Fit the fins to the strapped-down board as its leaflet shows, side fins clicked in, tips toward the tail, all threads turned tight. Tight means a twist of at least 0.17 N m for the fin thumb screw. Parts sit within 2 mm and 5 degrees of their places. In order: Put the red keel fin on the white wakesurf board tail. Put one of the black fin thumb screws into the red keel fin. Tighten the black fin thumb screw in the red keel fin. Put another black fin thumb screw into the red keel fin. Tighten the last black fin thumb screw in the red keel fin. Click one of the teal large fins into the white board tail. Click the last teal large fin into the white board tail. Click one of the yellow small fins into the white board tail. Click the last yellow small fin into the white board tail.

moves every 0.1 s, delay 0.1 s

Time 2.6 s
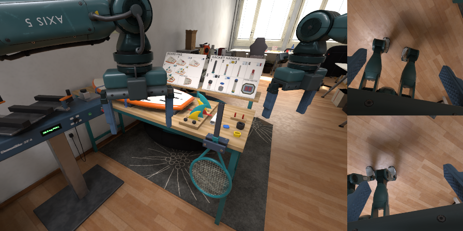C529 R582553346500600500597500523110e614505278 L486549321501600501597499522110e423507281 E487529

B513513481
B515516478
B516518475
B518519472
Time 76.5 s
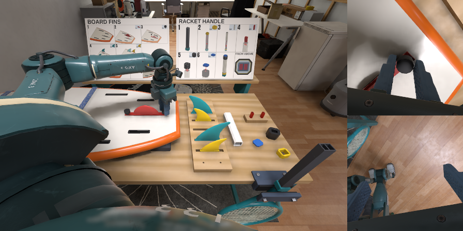C543 R646548239500600500578500438110e612499172 L494606368501600500556500417030e425547336 E539543

L500499500500488500500
L500499500500467500500
L500500500500452500500
L500500500500449500500
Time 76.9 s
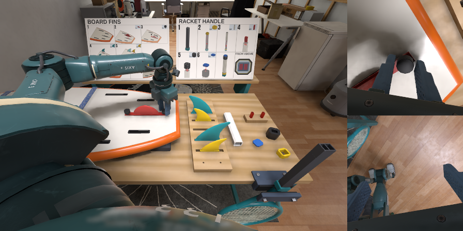C543 R646548239500600500578500438110e612499172 L494606368501600500574499432030e425547336 E539543

L500500500500448500500
L500500500500448500500
L501500497500448500500
L500500498500448500500
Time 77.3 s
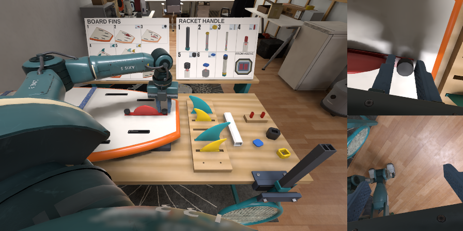C543 R646548239500600500578500438110e612499172 L494606368501600501600499504030e425548336 E539543

L500500500500447500500
L499501500500447500500e500499500
L500500500500448500500
L500500500500448500500
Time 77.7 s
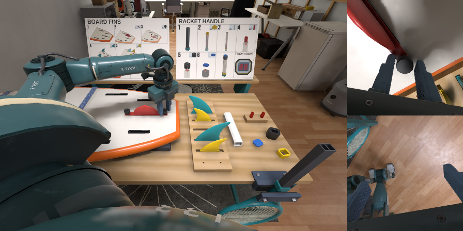C543 R646548239500600500578500438110e612499172 L494606368501600501559499581030e425548336 E539543

L500500500500448500500
L500500500500448500500
L500500500500460500500
L500500500500481500500
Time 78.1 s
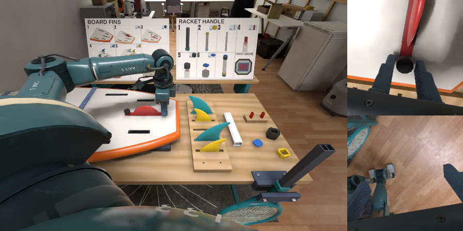C543 R646548239500600500578500438110e612499172 L494606368501600501494500600030e426549336 E539543

hold
hold
L500500500500500500486
hold
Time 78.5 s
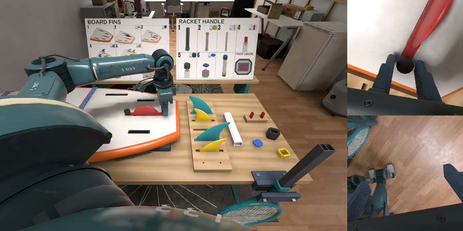C543 R646548239500600500578500438110e612499172 L494606368501600500477500597030e426549336 E539543

hold
L500499500
hold
hold
L500499500500504500490e499496500
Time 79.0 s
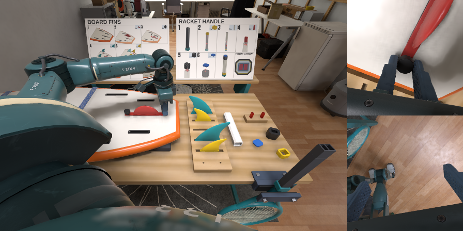C543 R646548239500600500578500438110e612499172 L494606368501600500477500597023e426549336 E539543

L500499500500523500500
L500499500500544500500
L500499500500553500500
L500499500500554500500
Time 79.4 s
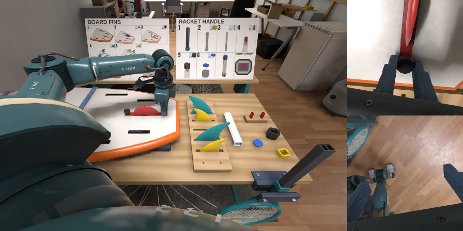C543 R646548239500600500578500438110e612499172 L494606368501600501521499598023e426548336 E539543

L500499500500555500500
L500499500499554500500
L500499500499554500500
L500499500499555500500
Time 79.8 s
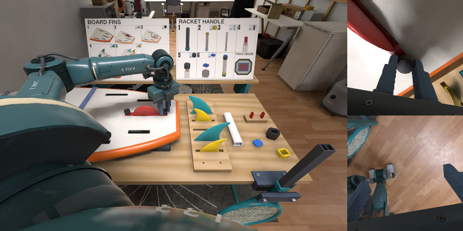C543 R646548239500600500578500438110e612499172 L494606368501600501586499551023e425549336 E539543

L500499500500555500500e501496501
L500499500500555500500
L500499500500555500500
L500499500500552500500
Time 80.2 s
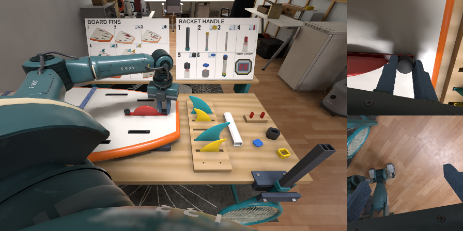C543 R646548239500600500578500438110e612499172 L494606368501600501596499472024e425548336 E539543

L500499500500533500500
hold
hold
hold
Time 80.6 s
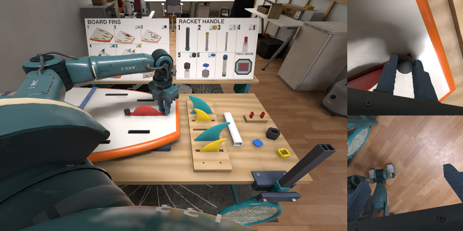C543 R646548239500600500578500438110e612499172 L494606368501600501579499438023e425548336 E539543

L500500500500501501510
L500500500500501501507
L500500500500501500500
hold
hold
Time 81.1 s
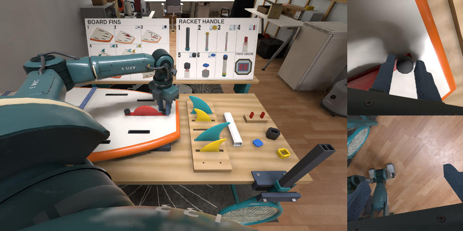C543 R646548239500600500578500438110e612499172 L494606368501600500578500437030e426548337 E539543

hold
L502490499500498500500
L505480497500493500500
L514478492500480500500
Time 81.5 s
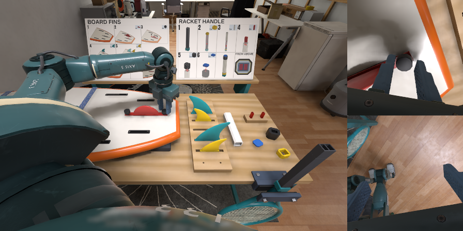C543 R646548239500600500578500438110e612499172 L495603368501600501580499439030e426548336 E539543

L523482487500468500500
L528487485500461500500
L528491485500459500500e521498509
L528493484500459500500
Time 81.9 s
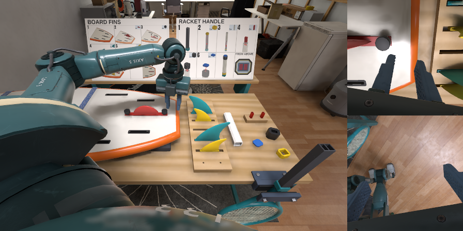C543 R646548239500600500578500438110e612499172 L506595361501600501600499492030e434547340 E539543

L529493484500458500500
L529494484500458500500
L529494484500458500500
L529493484500458499500
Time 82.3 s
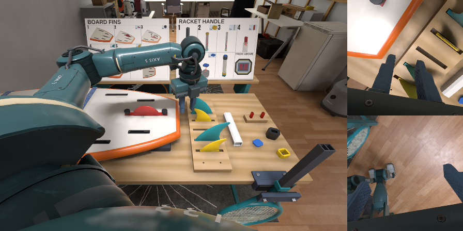C543 R646548239500600500578500438110e612499172 L517593355501600501589499546030e442547343 E539543

L529493485500458499500
L529493485500458500500
L529494484500459500500e528497503
L527495484500461500500
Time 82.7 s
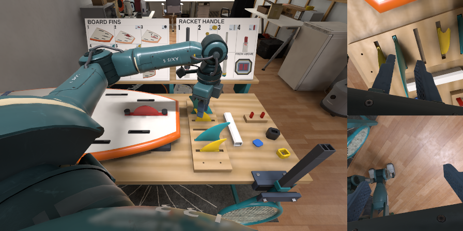C543 R646548239500600500578500438110e612499172 L530590348501600500544499590030e454548345 E539543

L524498486500464500500
L516506491500476500500
L508513496500488499500
L502510499
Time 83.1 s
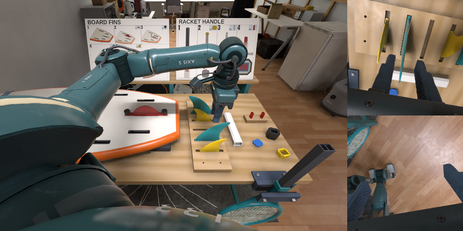C543 R646548239500600500578500438110e612499172 L539591343501600500502500600030e464548346 E539543

L500503500500499500500
L500500500
hold
L500501500
L500508500
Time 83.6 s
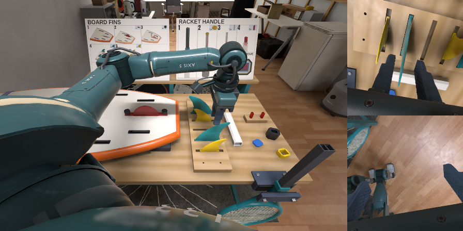C543 R646548239500600500578500438110e612499172 L539593343501600500499500600030e465549345 E539543

L500516501
L500526501
L500533500
L500535500
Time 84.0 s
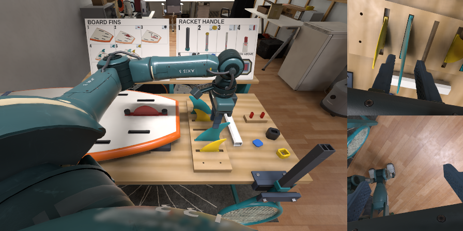C543 R646548239500600500578500438110e612499172 L539599343501600500499500600030e464552345 E539543

L500533500
L499525499
L500516499
L500508500
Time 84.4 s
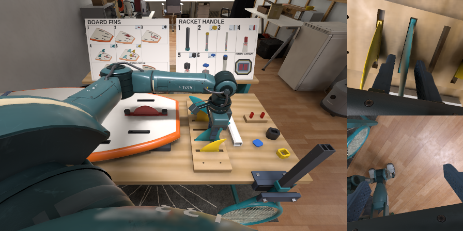C543 R646548239500600500578500438110e612499172 L539613343501600500499500600030e464558344 E539543

hold
hold
L500500500500500500470
hold
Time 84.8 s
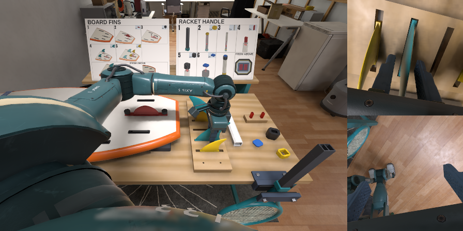C543 R646548239500600500578500438110e612499172 L539615343501600500499500600030e464558344 E539543

hold
hold
hold
hold
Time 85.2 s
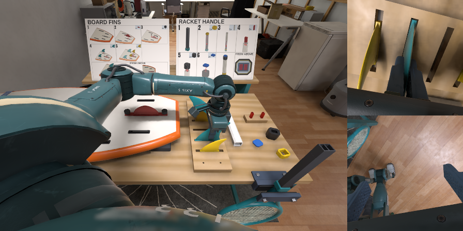C543 R646548239500600500578500438110e612499172 L539615343501600500499500600006e464558344 E539543

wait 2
L500489500
L499477500
L495465500
L489457499
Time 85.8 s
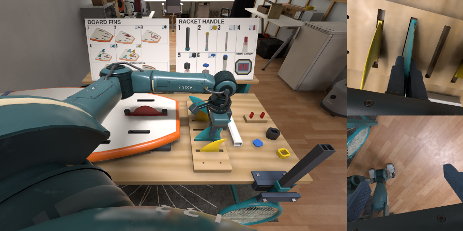C543 R646548239500600500578500438110e612499172 L539611343501600500499500600005e464557344 E539543

L475460497
L461469496
L452483495
L448493494
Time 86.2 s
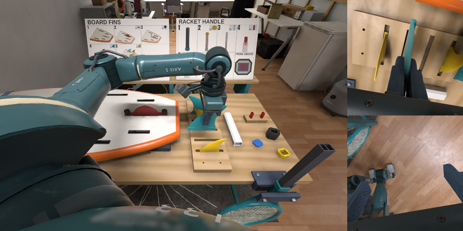C543 R646548239500600500578500438110e612499172 L529594342501600501499499600005e453550345 E539543

L446498494
L445499494
L445500494
L445499494
